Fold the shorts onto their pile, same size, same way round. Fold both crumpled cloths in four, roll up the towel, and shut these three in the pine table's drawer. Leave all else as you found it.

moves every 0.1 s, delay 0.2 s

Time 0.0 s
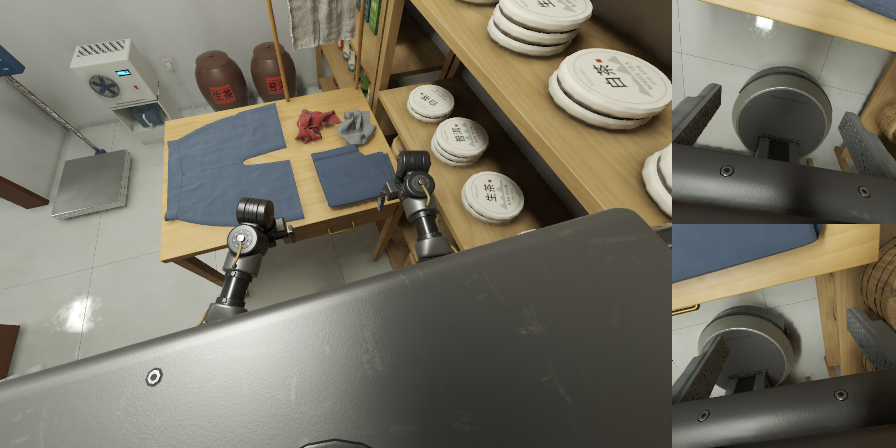C564 R548687361500600500596500528110e555638284 L446688323500600500596500528110e435639246 E484564

hold
E504490
E513465
E524433
E533407
E535401
E529418
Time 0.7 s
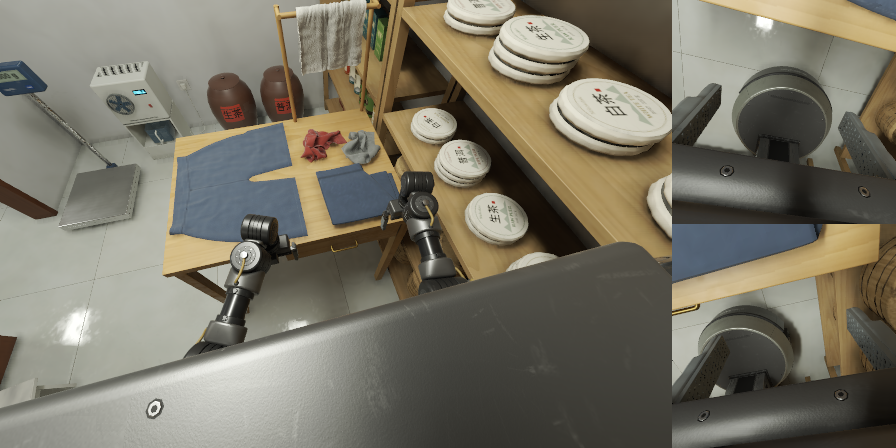C558 R553689357500600500597500524110e557640280 L449690324500600500597500524110e436640247 E487558

hold
hold
hold
hold
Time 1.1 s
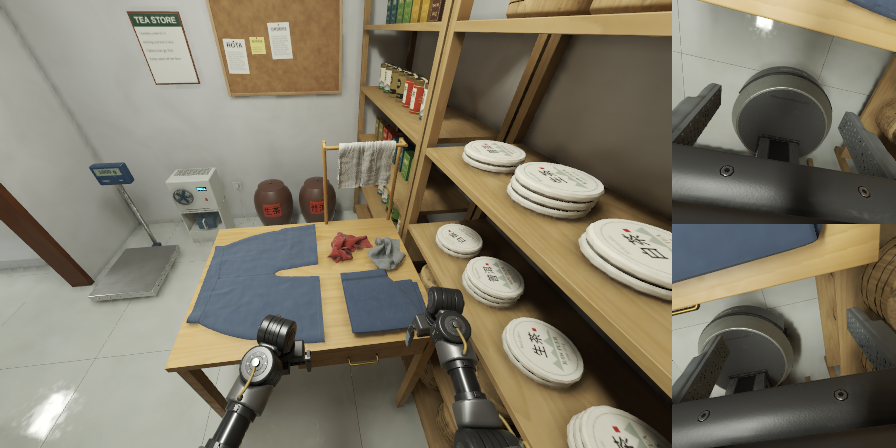C537 R569696344500600500599500510110e563647267 L462698324500600500599500511110e438648250 E494536

hold
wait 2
R498500497500502500500 L498500500500499500500
R496499495500504500500 L497499500500497500500
L497499500
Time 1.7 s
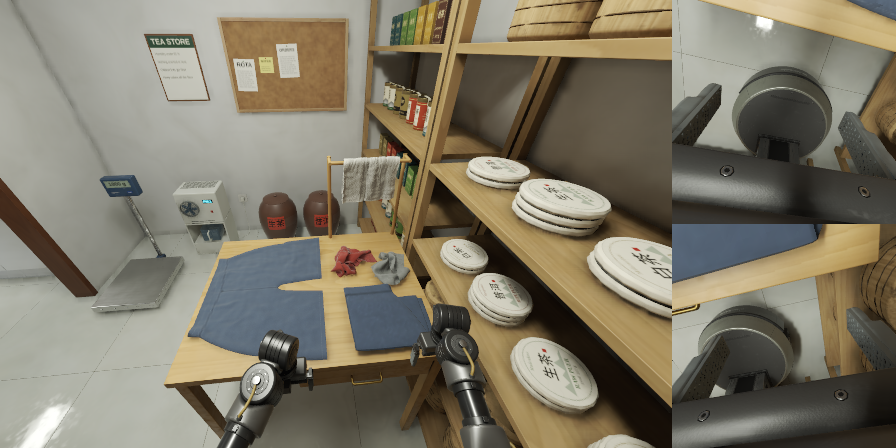C536 R569697343500600500600500510110e563648266 L463698324500600500600500510110e438648251 E494535

hold
R500500499500500500495e496500499 L499500500500500500495
R496500495500504500500e494502495 L497500500500498500500
R492499489500508500500 L493499500500495500500
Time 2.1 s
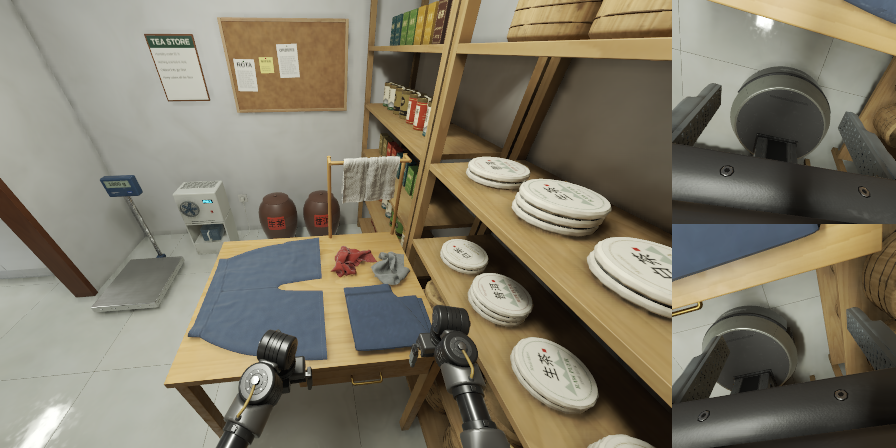C536 R568696342500600500600500506110e563648265 L462698325500600500599500513110e438648251 E494535

R491499489500508500500 L493499499500495500500
hold
R498500499500501500496e495500499 L499500500500499500496
R496500495500504500500e493501495 L497499501500496500500
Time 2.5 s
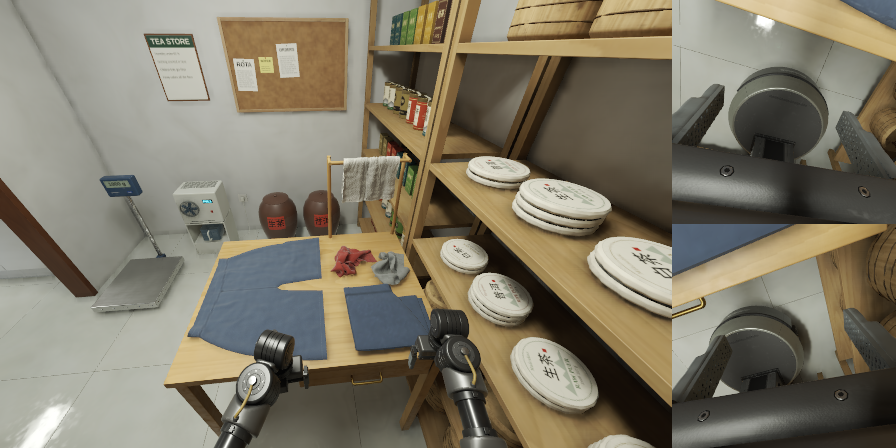C536 R566696339500600500600500498105e562649262 L460697324500600500598500517105e437648250 E494535

R489499486500511500495e494503486 L491498501500492500495
R484498478500517500500e497504478 L485497500500489500500
R481496475500519500495e499504476 L483496499500487500495
R481496475500519500500e500504476 L483496500500487500500
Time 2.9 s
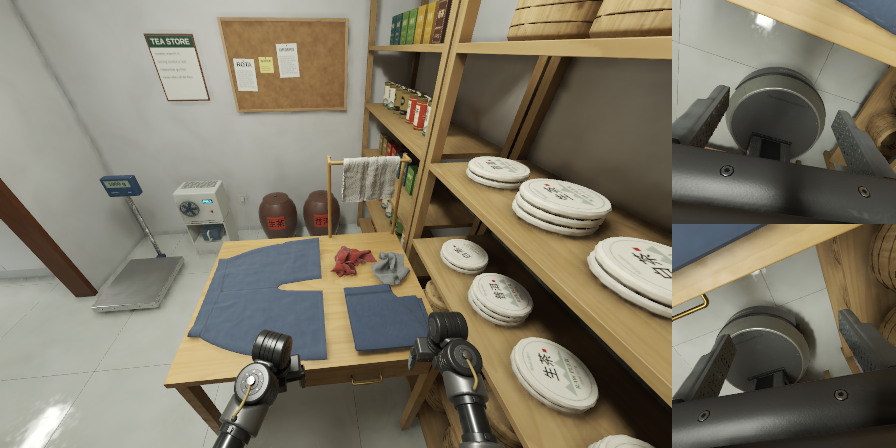C536 R564696336500600500600500492096e559649259 L458697324500600500598500522096e436648250 E494535

R481498475500519501495e501503476 L484497500500487500495
R481498476500519501500e502503477 L484498501500487500500
R481498475500519500495 L484497500500487500495
R481497475500519500500 L483497500500487500500
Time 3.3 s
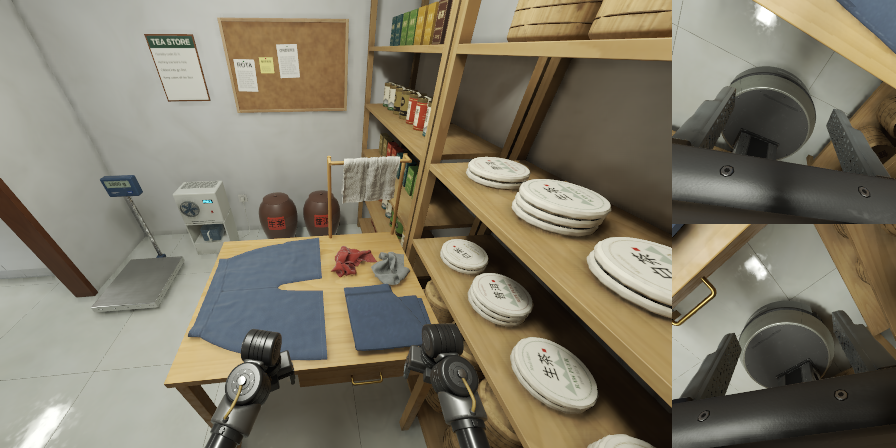C536 R557695328500600500595500468086e560651251 L452696325500600500593500538086e435649250 E494535

R481498475500519500495 L483497500500487500495
R481498476500519501500 L484497501500487500500
R481498476499519500496 L484497501500487501496
R482497475499519500500 L484497501500487501500
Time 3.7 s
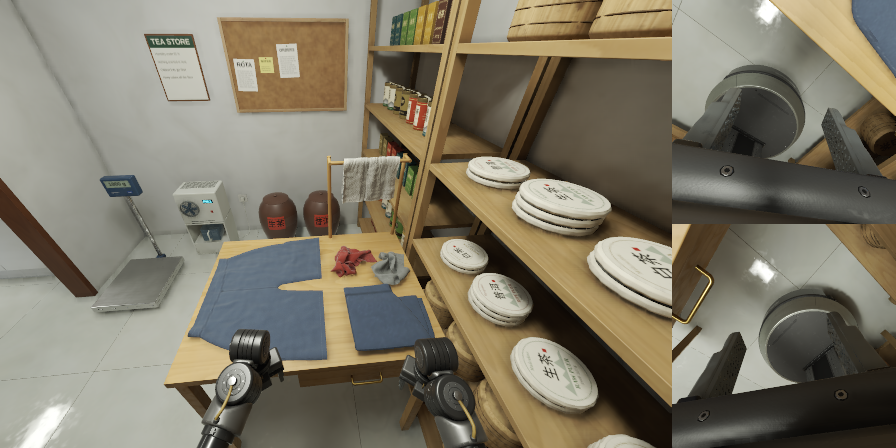C536 R550694318500600500584500445076e562652242 L446695325500600500585500553076e432649249 E494535

R482497475500519500495 L483497500500487500495
R481497475500519501500 L484496500500488500500
R481498475500519501495 L483497500500487500495
R481498476500519500500 L484497500500487500500
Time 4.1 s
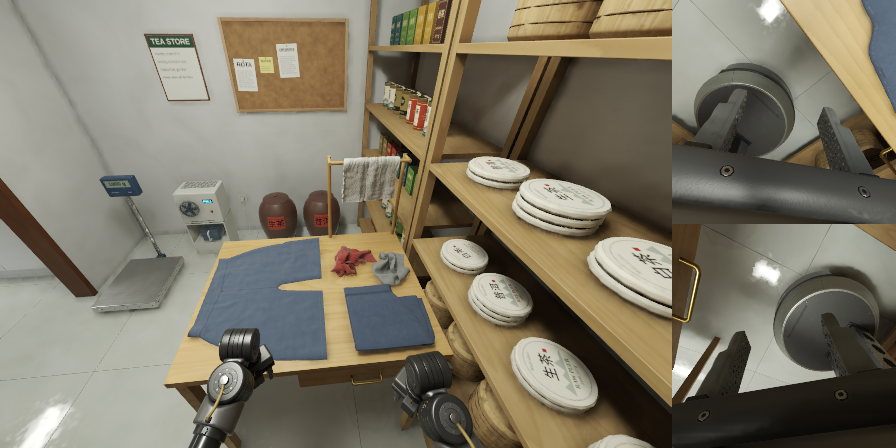C536 R543693309500600500568500426067e566651236 L440694325500600500574500567067e429649249 E494535

R481498476500519500495 L483497501500487500495
R481498476500519500500 L484497501500488500500
R481497475500519501495 L484497501500487500495
R482497475500519501500 L484497500500487500500
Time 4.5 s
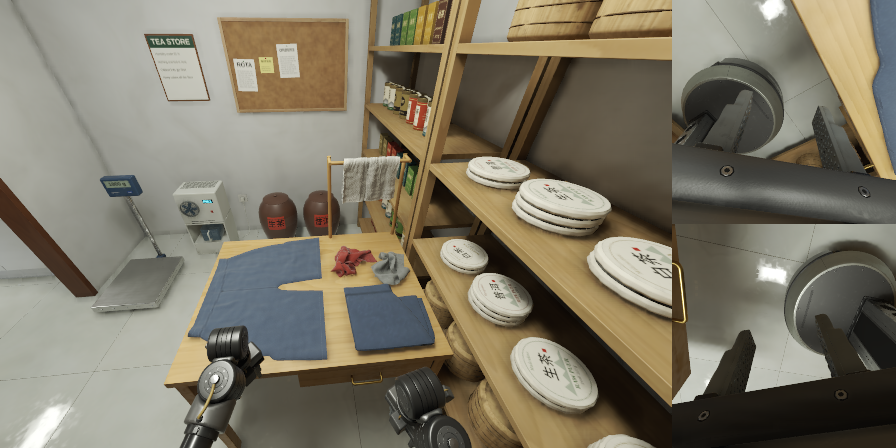C536 R535692298500600500544500410057e572651231 L433692325500600500560500580057e426649249 E494535

R481497475499519501495 L483496500500487500495
R481498476499519500500 L484497500500488500500
R481498476500519500496 L484497500500487500496
R481498476500519500500 L484497501500487501500
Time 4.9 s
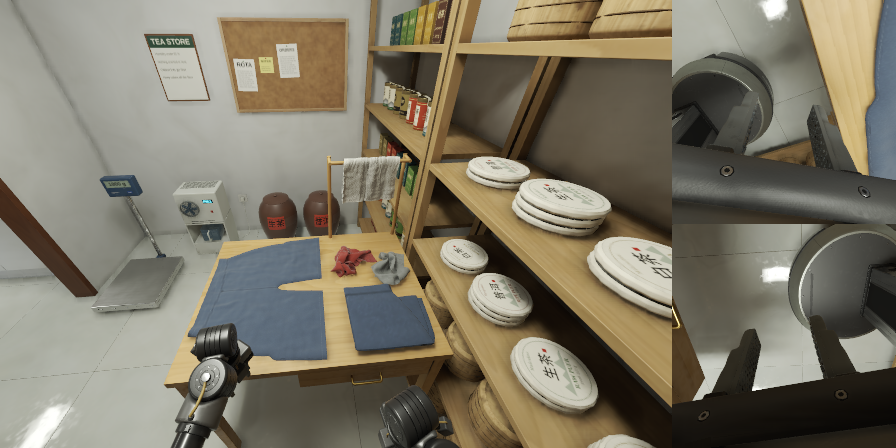C536 R528691289500600500521500402047e576650230 L426691325500600500546500589047e424649250 E494535

R481497476500519501496 L484497501500487501496
R483497477500518501500 L485497501500488500500
R485498480500516500500 L486497500500490500500
R488499485499512500500 L490498500500492500500
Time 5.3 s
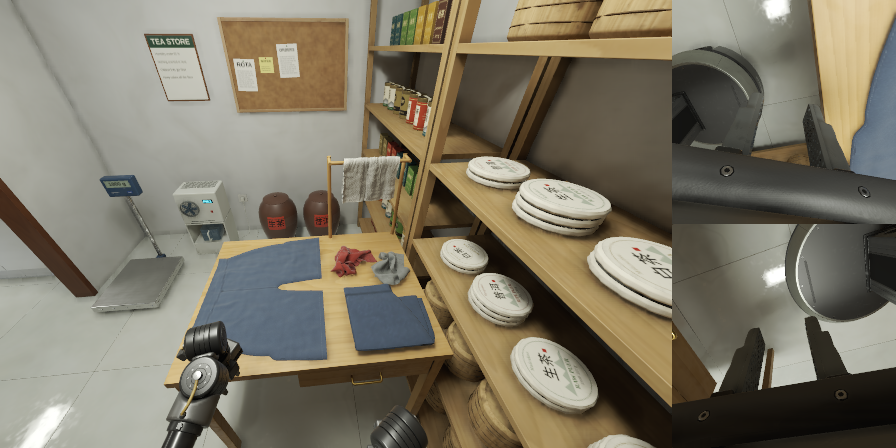C536 R522690281500600500499500400039e579649230 L421690325500600500532500595039e422648250 E494535

R491499490499508500500 L493499500500495500500
R495499493499505500500 L496499500500497500500
L498499500
hold
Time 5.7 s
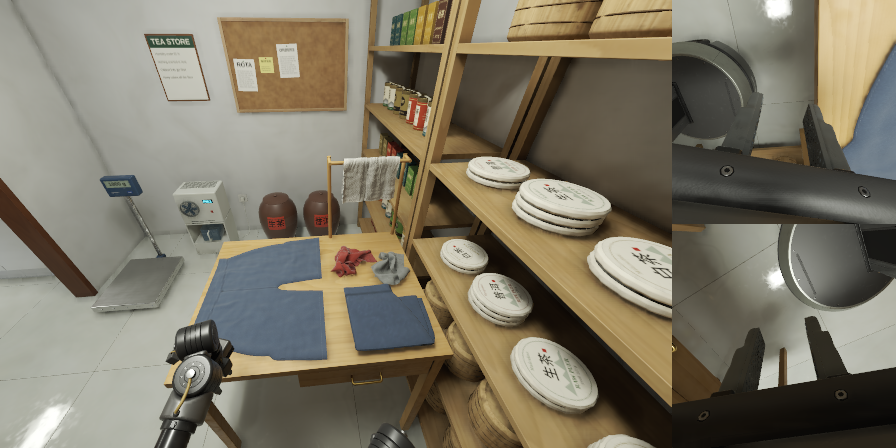C536 R517690275500600500482500402039e579649231 L417689326500600500521500598039e420648250 E494535

hold
E500503
E500521
E500547
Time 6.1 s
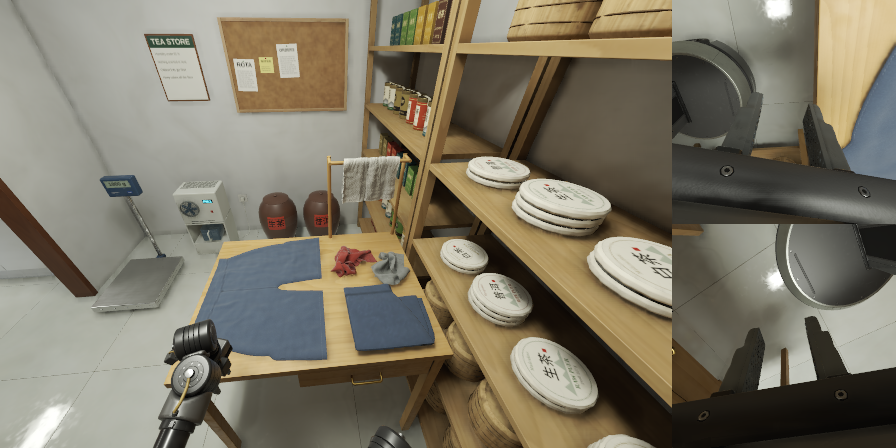C536 R516689274500600500480500402039e579649232 L416689326500600500520500598039e420648250 E494536

E500569
E500573
E500554
hold
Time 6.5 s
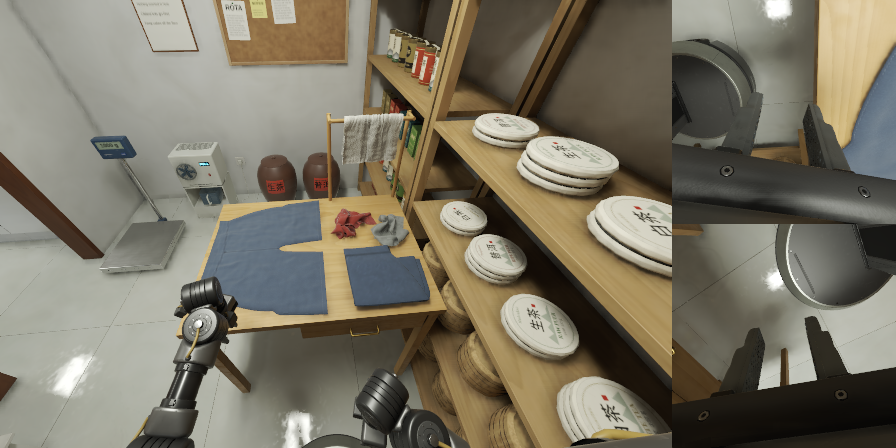C546 R516686276500600500480500402039e579646234 L416685327500600500520500598039e420644252 E494546

hold
hold
hold
hold
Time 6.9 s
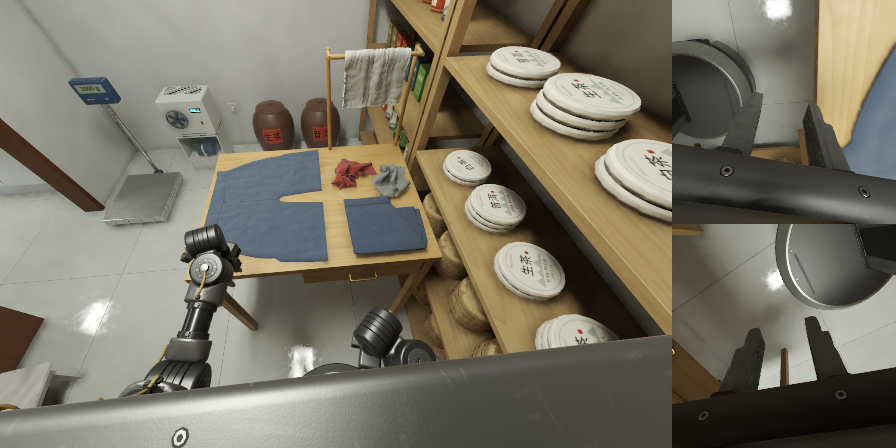C554 R516683278500600500480500402039e579643236 L416682329500600500520500598039e420641254 E494554

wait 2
B505500503
B514500508
B526500514
R499501503500500500500 B537501520
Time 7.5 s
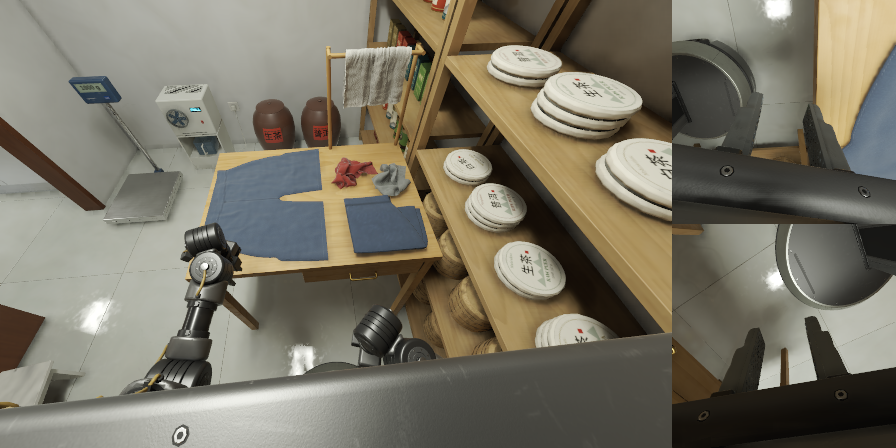C554 R516683279500600500480500402039e579643237 L416682330500600501520500598039e420641255 E494554

B548501526
B556501529
R499500501 B563502532
B567502537
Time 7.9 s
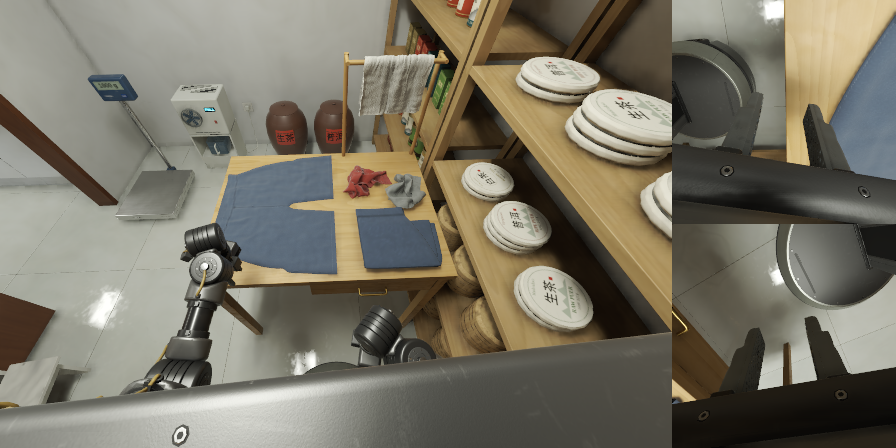C554 R516683278500600500480500402039e580643233 L416682329500600500520500598039e420641252 E494554

L499501500500499500500 B570503538
B571502536
B570502536
B567502535
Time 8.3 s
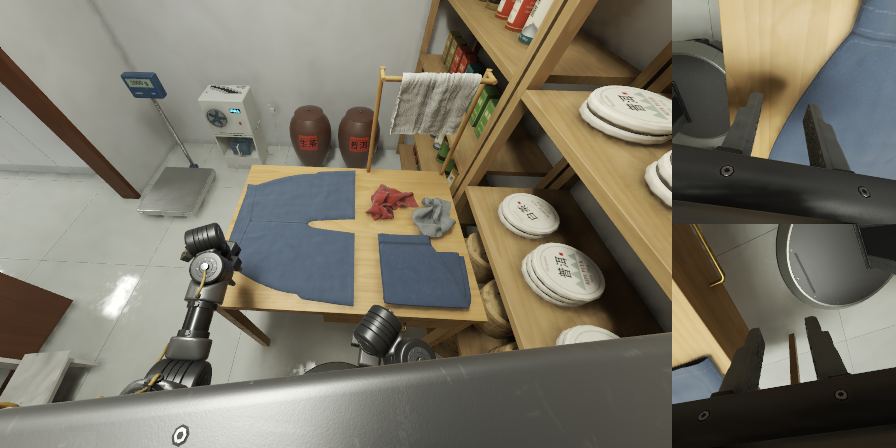C555 R516683278500600500480500402039e580643231 L416683329500600500519500598039e420641251 E494554

L500499499 B561502534
B554502529
B546501524
B535501518
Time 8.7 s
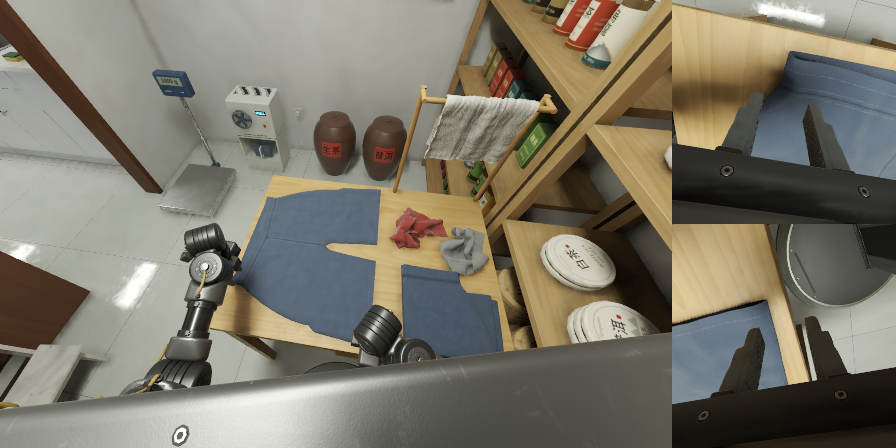C555 R516683278500600500480500402039e580643231 L416683329500600500519500598039e420641251 E494554

L501499498 B525501513
B513501507
L501498498
L501498498
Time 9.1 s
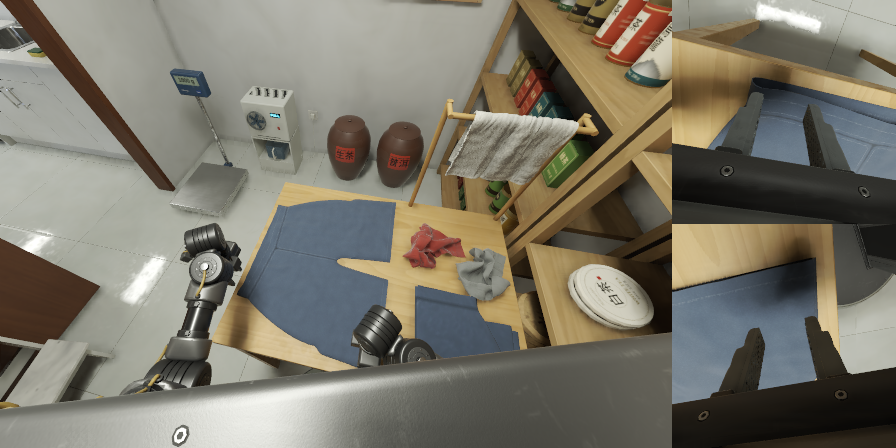C555 R516683277500600500480500402039e580643234 L416683328500600500519500598039e420641252 E494554

hold
hold
hold
R501502498 L503502498 B500500500
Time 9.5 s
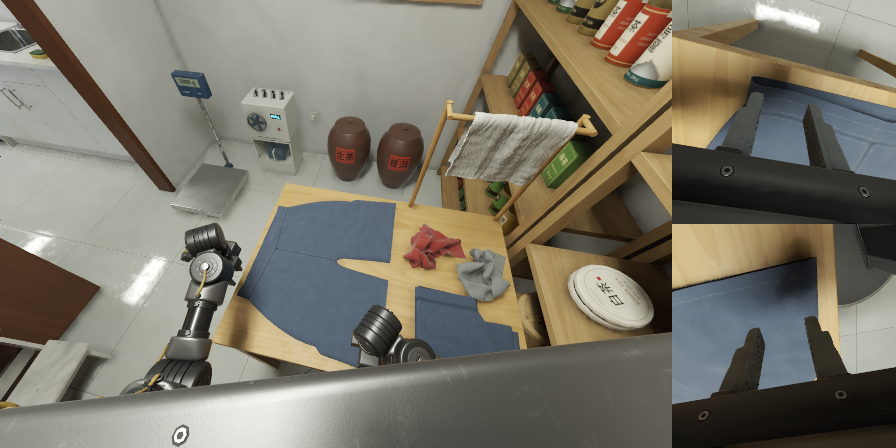C554 R516683278500600500480500402039e579643236 L416682329500600500519500598039e420641255 E494554

R503504494500501500500 L506504494500501500500
R505507490 L510508490
R505510489500502500500 L512511489500502500500
R504514491 L511514491500502500500
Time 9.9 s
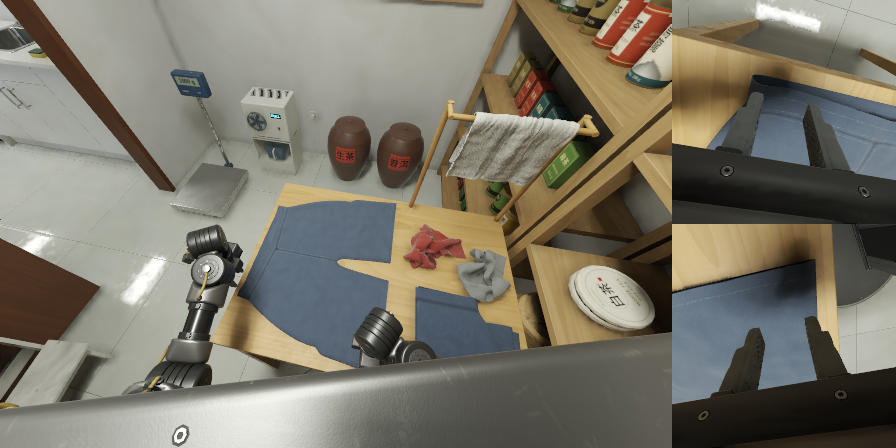C555 R517684276500600500480500402039e581642235 L418684328500600500520500598039e420642253 E494554

R503516494500502500500 L508516494500502500500
R502517497 L503518497
R501517498 L501519498
R500515500 L500516500
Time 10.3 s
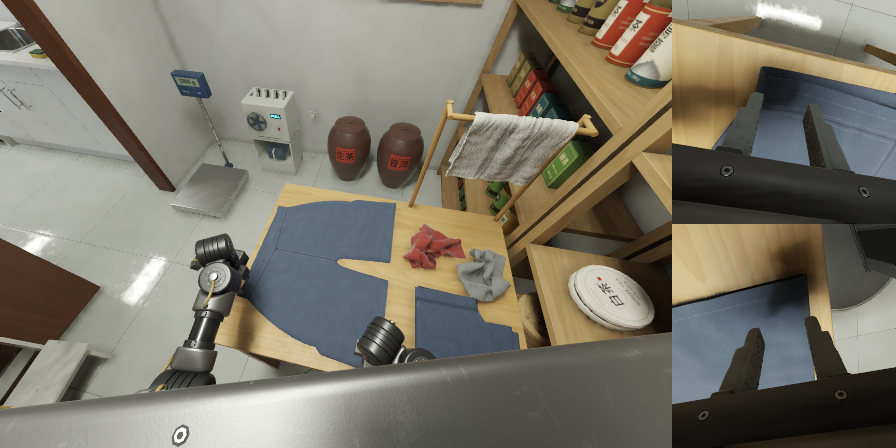C555 R518690273501600500477500403039e584641233 L421690325500600500522500598039e423643248 E494554

R500512500 L501512500
R500507501 L500506500
R500503500
hold
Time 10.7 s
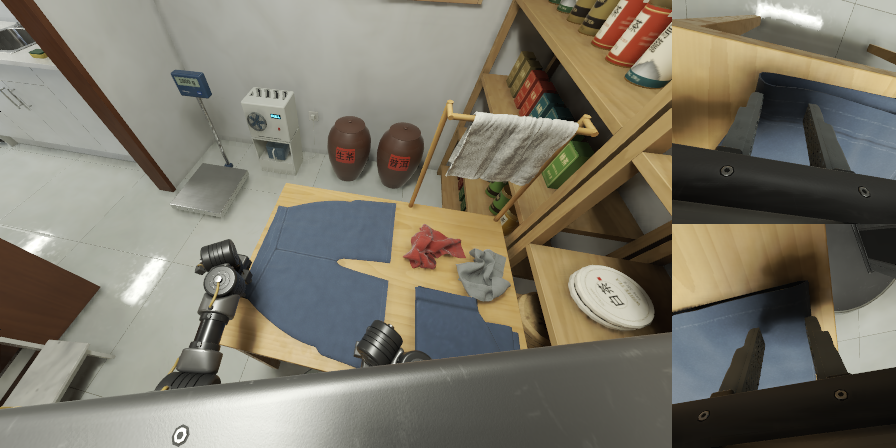C555 R518694273501600500478500403039e584641232 L422695325500600500522500598039e425643248 E494554

hold
R500500500 L500501500
R500501500 L500502500
R500502500 L500503500
R500503500 L500503500
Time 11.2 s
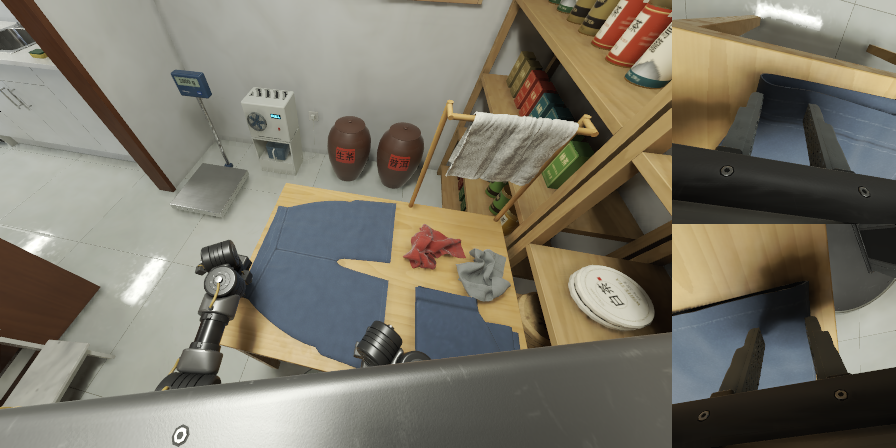C554 R518695273500600500477500403039e584641232 L422695325500600500522500598039e425643248 E494554

R500503500 L500503500
R500503500 L500503500
R500503500 L500503500
R500503500 L500503500
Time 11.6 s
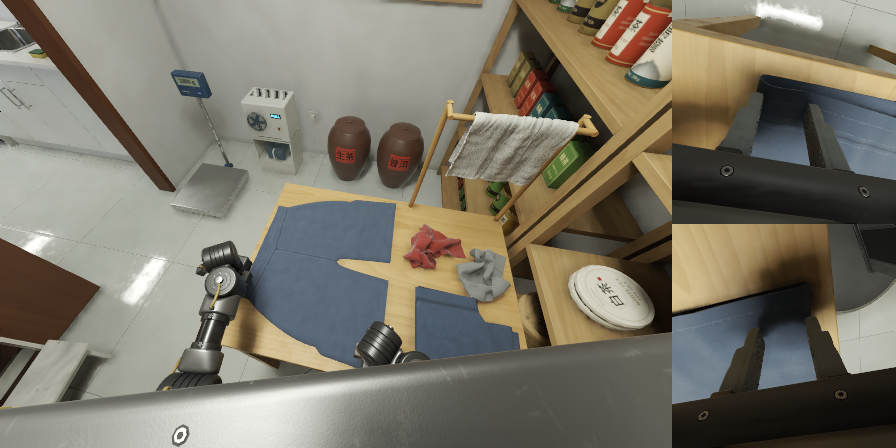C554 R518696273500600500477500403039e583641231 L421696325500600500522500598039e426643248 E494554

R500503500 L500503500
R500503500 L500503500
R500503500 L500503500
R500502500 L500503500
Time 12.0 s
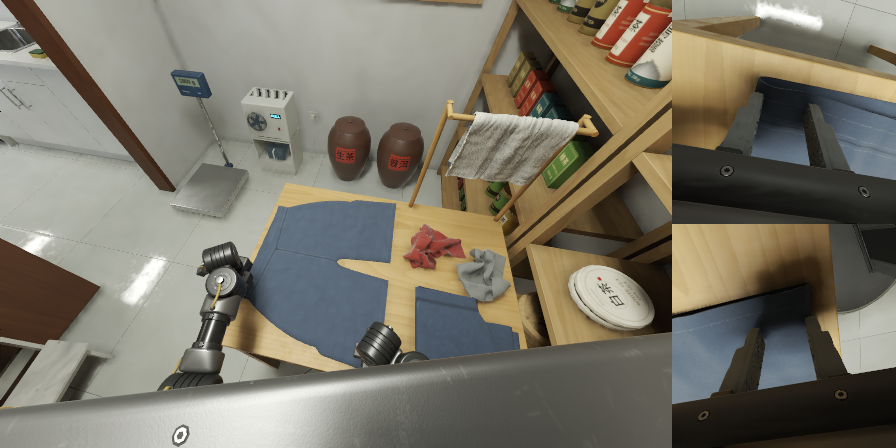C555 R518697273500600500477500403039e583641231 L421697325500600500522500598039e426643248 E494554

R500502500 L500503500
R500502500 L500503500
R500502500 L500502500500500500497
L500501500500501500496
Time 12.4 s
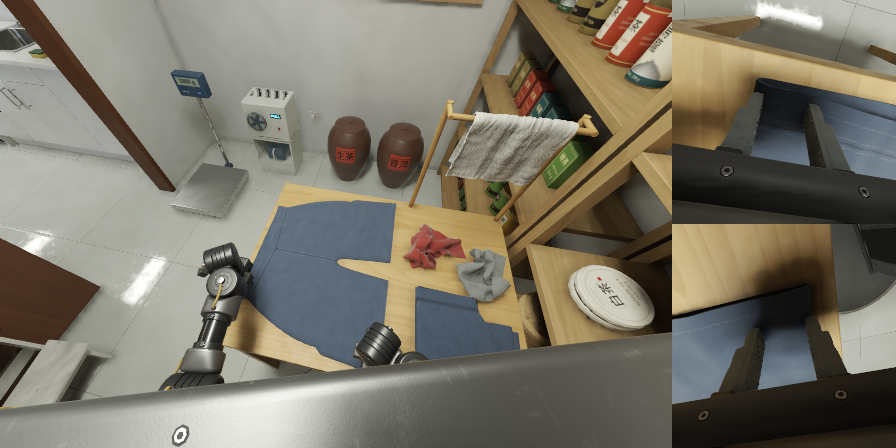C555 R518698273500600500477500403039e583641231 L421699325500600500522500598039e427643248 E494554

hold
L500501500500500500503
hold
hold
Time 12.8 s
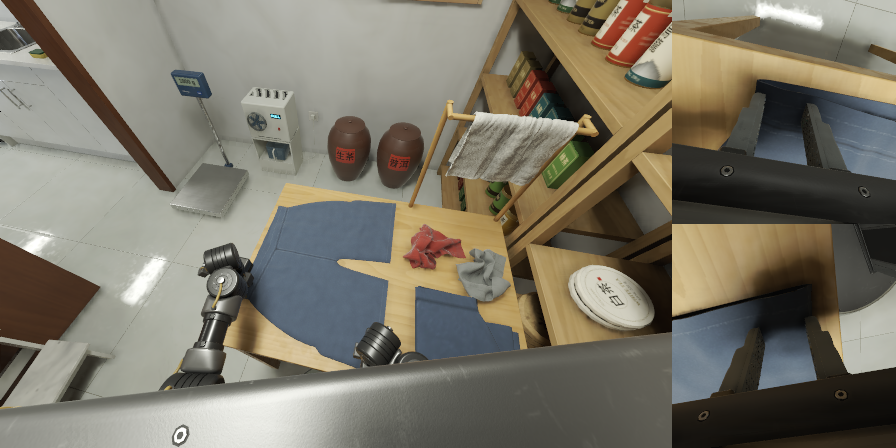C554 R518698273500600500477500403039e583641231 L421699325500600500523500597035e427643248 E494554

L500500500
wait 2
R500501500 L500501500
R500502500 L500502500
R500503500
R500503500 L500502500
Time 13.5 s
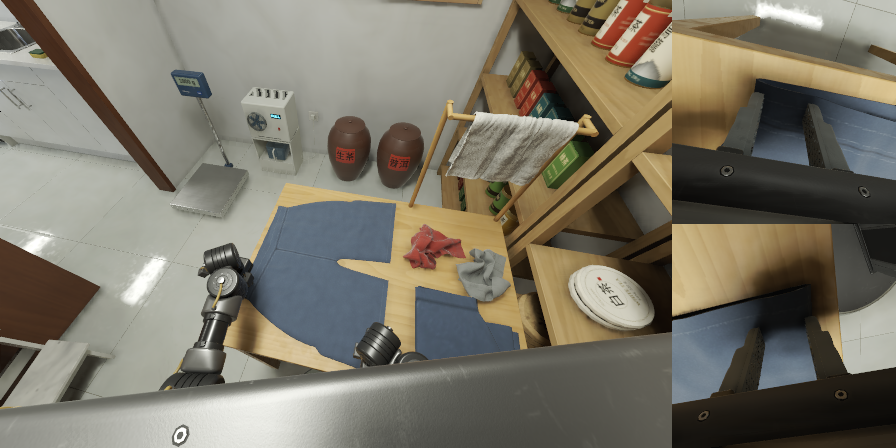C554 R518699273500600500477500403039e583641231 L421699325500600500522500597038e427643248 E494554

R500503500
R500503500500500500497
R500503500499500500496 L500503500
hold
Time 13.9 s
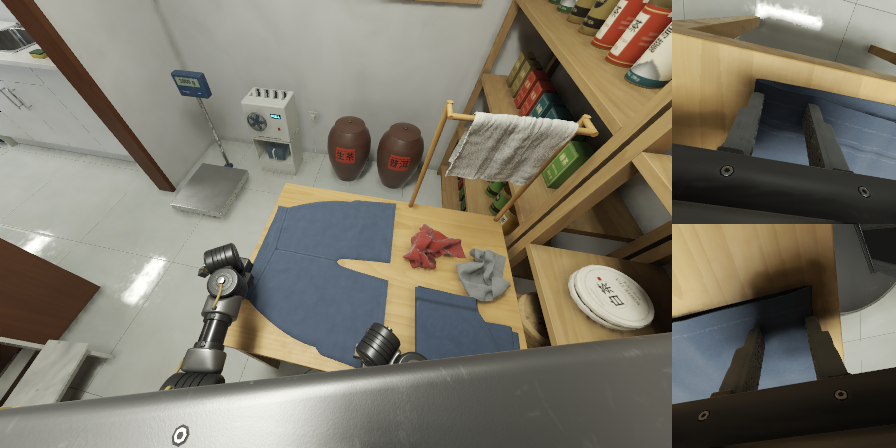C554 R518700273500600500477500403039e583641231 L421699325500600500522500597038e427643248 E494554

R500502499499500500503
hold
hold
L500502500
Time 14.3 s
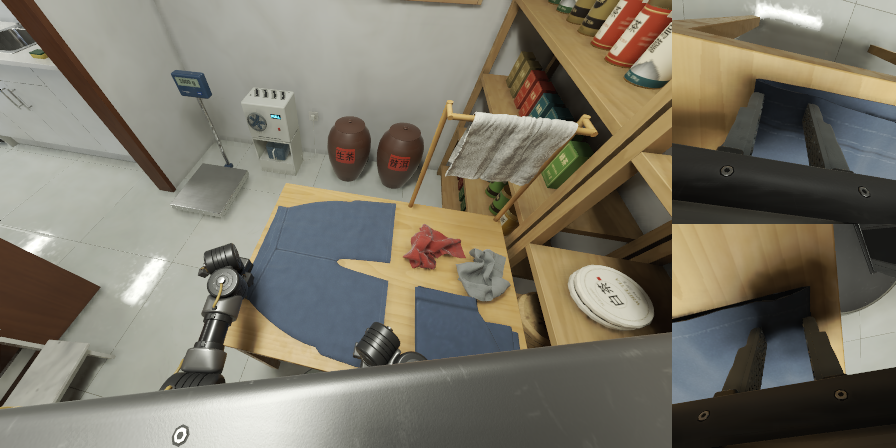C554 R518700274500600500477500403035e582641231 L421699325500600500522500597038e427643249 E494554

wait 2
R500502500500500500495 L500503500499500500495
hold
L500502500
hold
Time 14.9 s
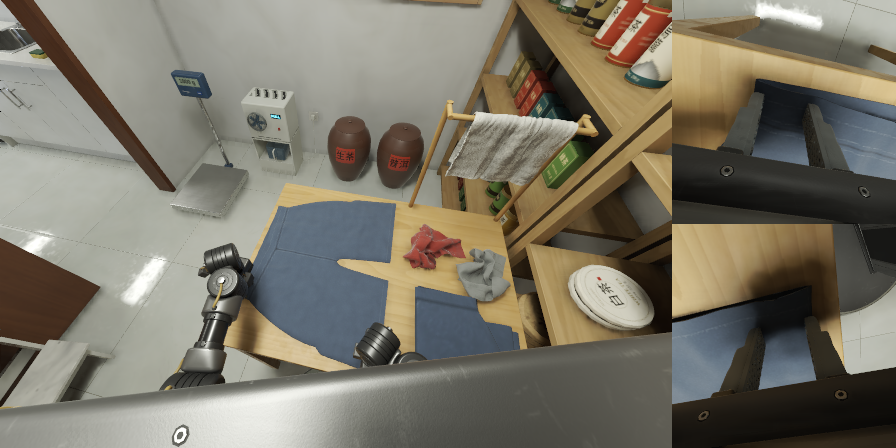C554 R518700274500600500477500403033e583641231 L421699325500600500522500597036e427643249 E494554

R500502499499500500495 L500503500500500500495
hold
L500503499
hold
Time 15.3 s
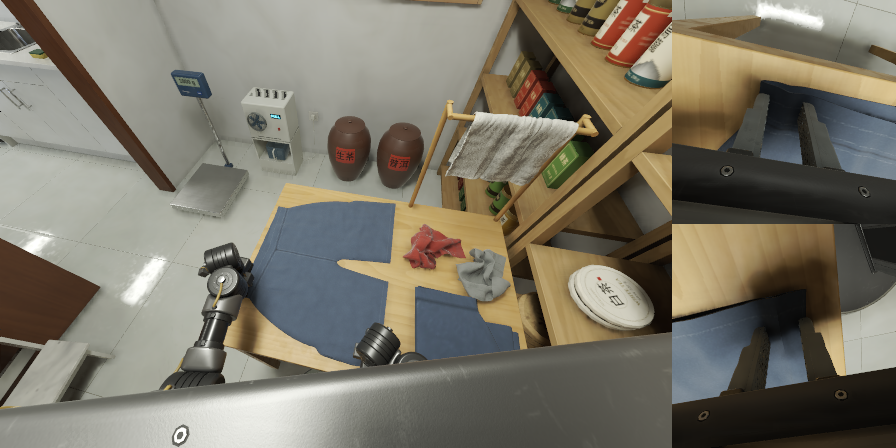C554 R518700274500600500477500403029e583641231 L421699325500600500522500597028e427643249 E494554

R500503499499500500495 L500503499500500500495
hold
R500502499
hold
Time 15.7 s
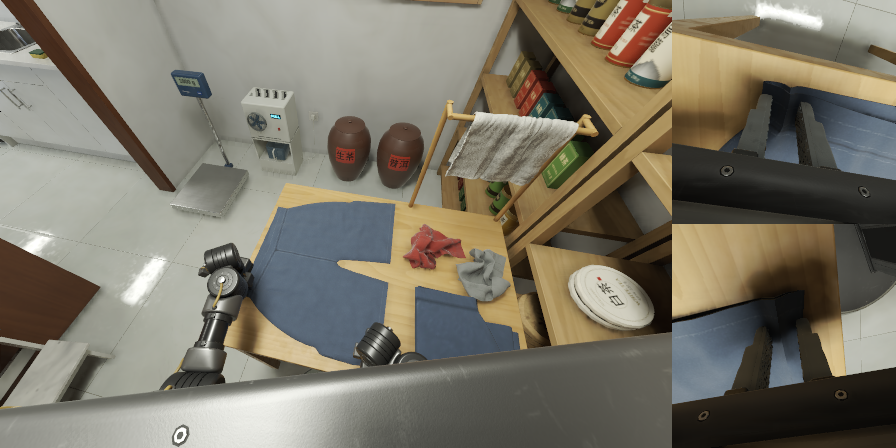C554 R518700274500600500477500403024e582641230 L421699325500600500522500597024e427643249 E494554

R500502499500500500495 L500503499499500500495
hold
hold
hold
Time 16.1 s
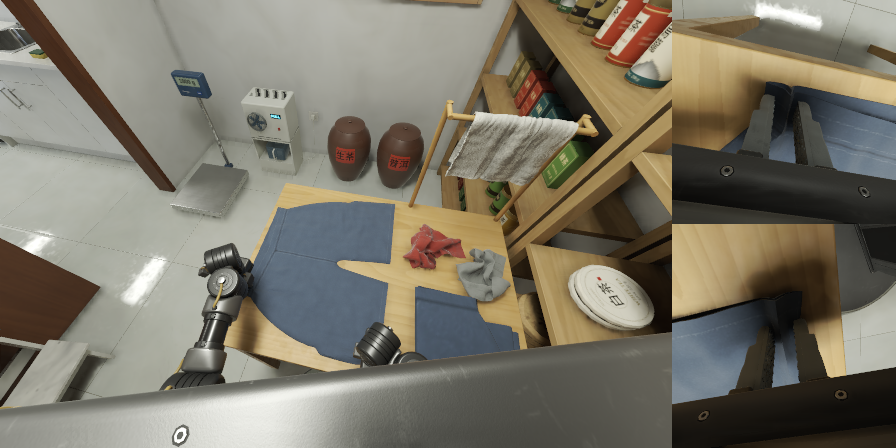C554 R518700274500600500477500403019e582641230 L422699325500600500522500597019e427643249 E494554

R500502499499500500495 L499503499500500500495
hold
R501503499
L500503500
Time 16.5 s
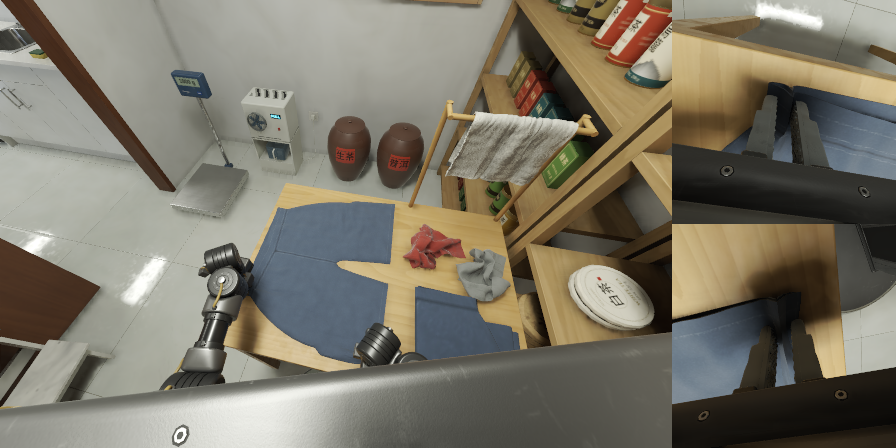C554 R518700274500600501477500403015e583641231 L421699325500600500523500597015e427643249 E494554

R500502499499500499495 L500503500499500500495
hold
R500503499499500499497
hold
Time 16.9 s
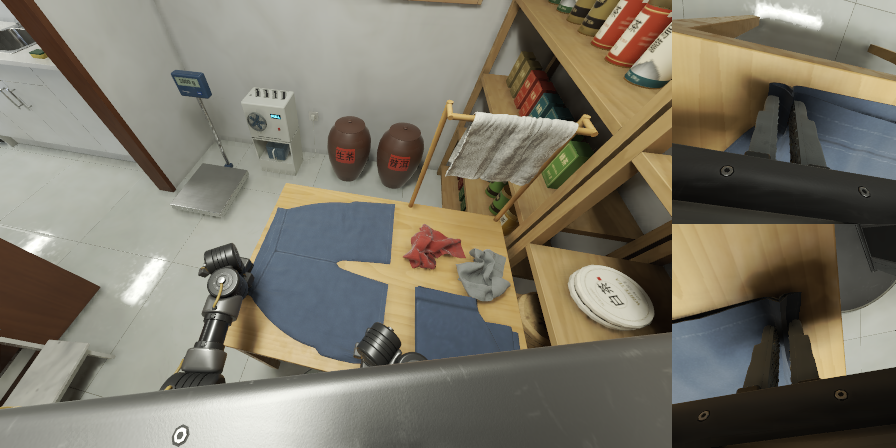C554 R518700274500600500477500403011e582641230 L422699325500600500523500597012e427643249 E494554

L499503500500500500496
R500502498
R500502499500500500497 L499503500
hold
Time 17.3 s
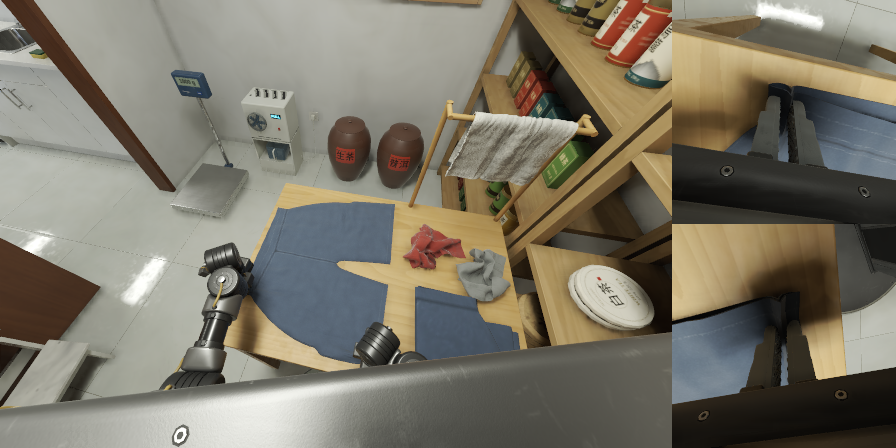C554 R518700274500600500477500403007e582641231 L422699325500600500523500597009e427643249 E494554

L499503500500500500495
L500503500500500500495
R501503499
L499503500
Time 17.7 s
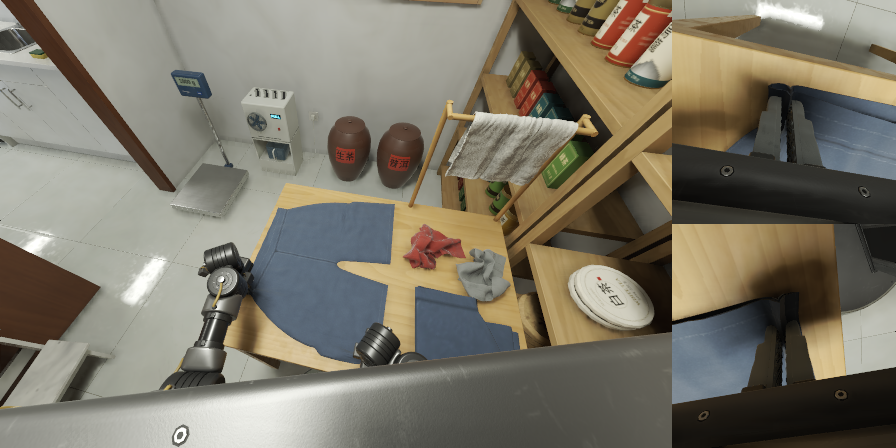C554 R518700274500600501477501403006e583641231 L421699325500600500523500597007e427643249 E494554

hold
R501502499
L499503500
hold
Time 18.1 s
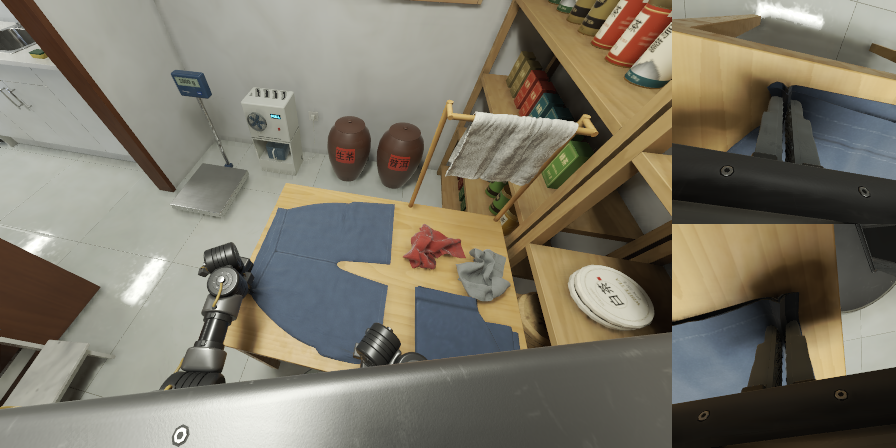C554 R518700274500600501477500403006e583641231 L422699325500600500523500597005e427643249 E494554

R500503499
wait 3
R501499500 L499501500
R502494502501500499500 L499498500
R502486504503500499500 L499494501
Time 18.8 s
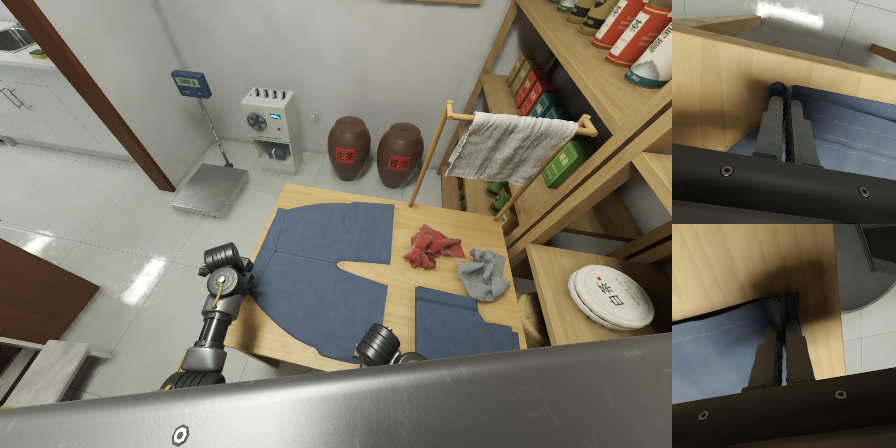C554 R518700274500600501477501403006e583641231 L422699325500600500523500597005e427643249 E494554

R502479507505499499500 L500490501
R503473510506499499500 L501486503
R505470513508500498500 L502484504
R506469515508500497500 L502483505
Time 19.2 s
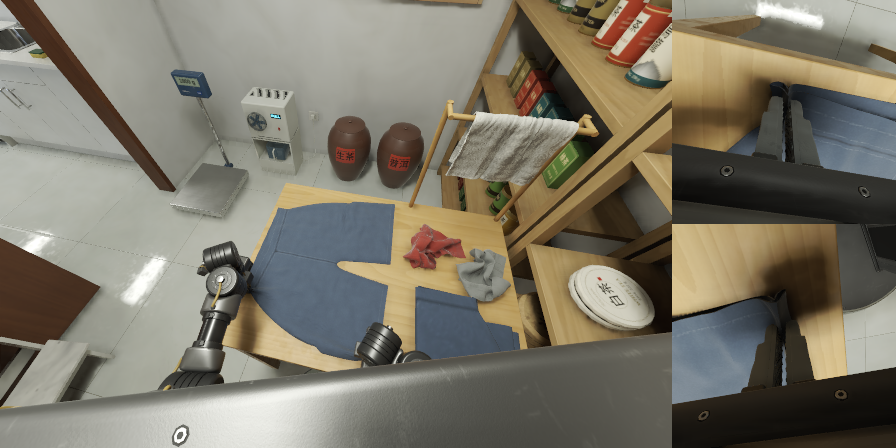C555 R519695275501600504478504403006e586641235 L422697325500600500523500597005e427643249 E494554

R506471517508500498500 L502484504
R506474518506500498500 L502485505
R506475519505500499500 L503485505
R507477520504500499500 L504486507
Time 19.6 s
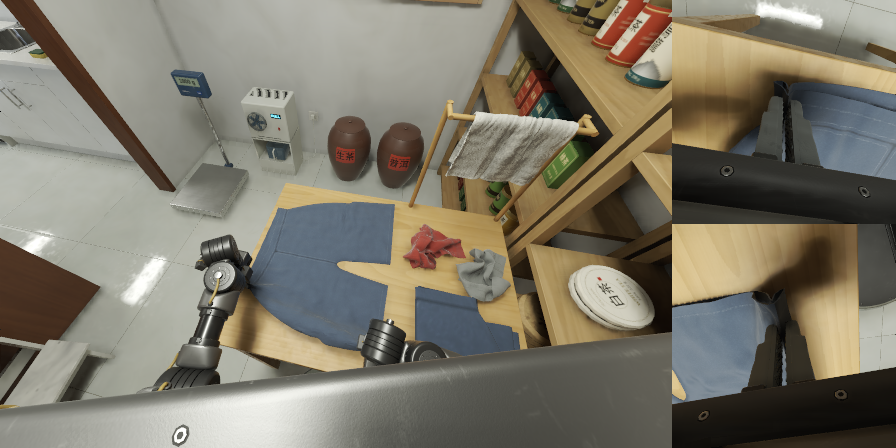C555 R520684280503599514478514403006e592639247 L422691326500600500523500597005e424643250 E494554

R508477521504500499500 L504486508
R509478524504500499500 L505487509
R510479525504500499500 L506487509
R510480527504500499500 L506488510
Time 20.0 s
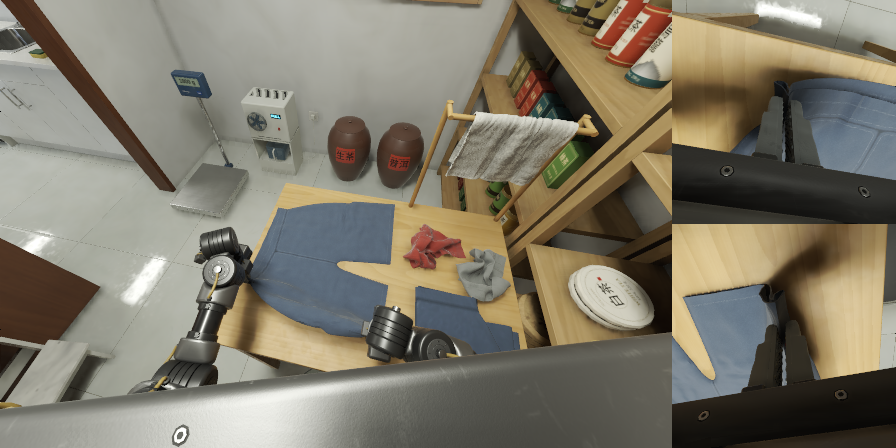C554 R523675288504598520479520404006e592639253 L424685329500600500523500597005e423642254 E494554

R511481528504500498500 L506488511
R512482531504500499500 L507489512
R513483532504500499500 L508489513
R513484533504500499500 L509490513
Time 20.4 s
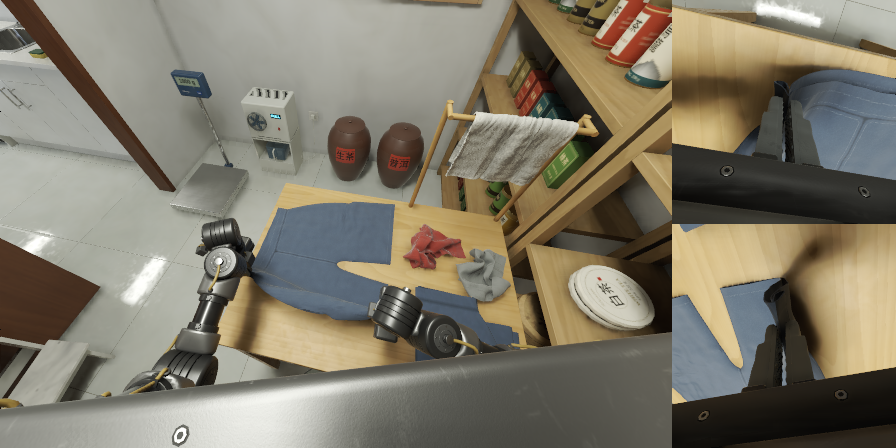C554 R527667298506597525479525406006e592638257 L426681333500600500523500597005e422640258 E494554

R513486534504500499500 L509490513
R513489532504500499500 L509492512
R511491527504500499500 L507494511
R509494521 L506496508
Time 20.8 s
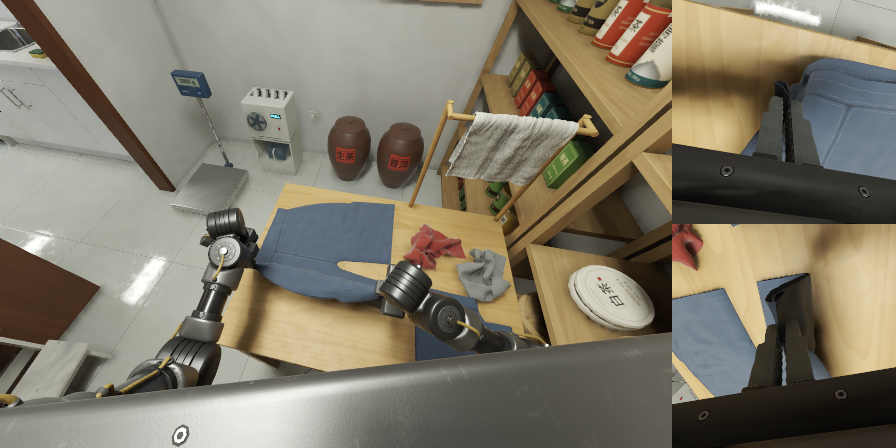C555 R532661310507595529479530407006e592637262 L429677338500600500523500597005e423639263 E494554

R506496514 L504497506
R503498507
L500499501
hold
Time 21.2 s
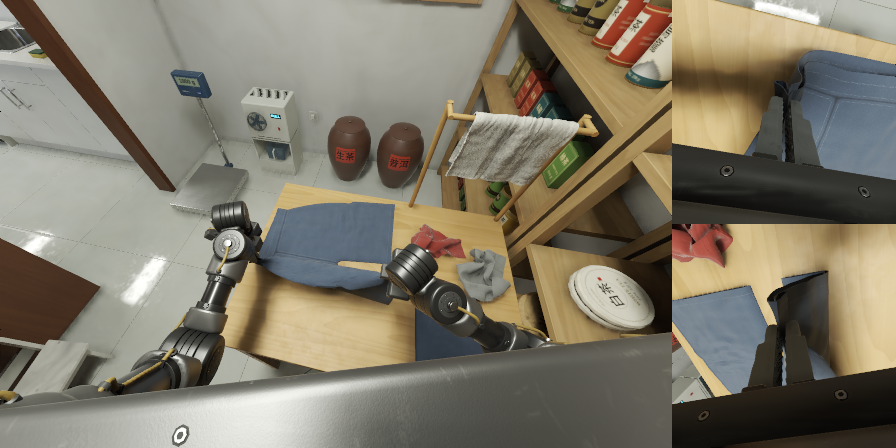C555 R535658318507595532480533408006e592637264 L432675341500600500523500597005e424637267 E494554

R500500500501501499500
hold
hold
hold
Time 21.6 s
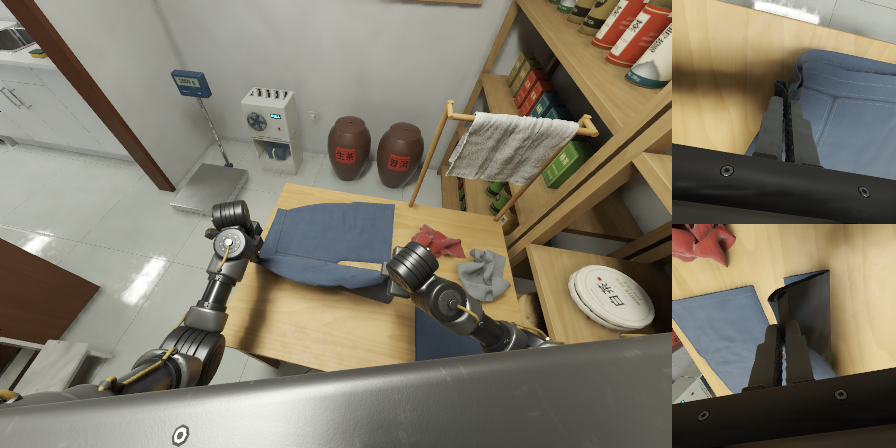C554 R535658319508594532479533408006e592637265 L432675341500600500523500597005e424637267 E494554

hold
hold
hold
B507500500
B521500500
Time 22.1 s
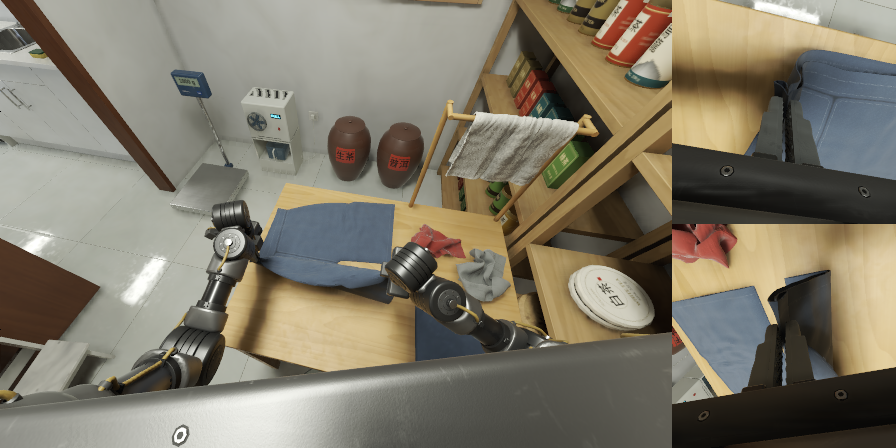C555 R535658319508594533479534408006e592637265 L432675341500600500523500597005e424637267 E494554

B538500500
B551500501
B558500501
R500501504 B560500501
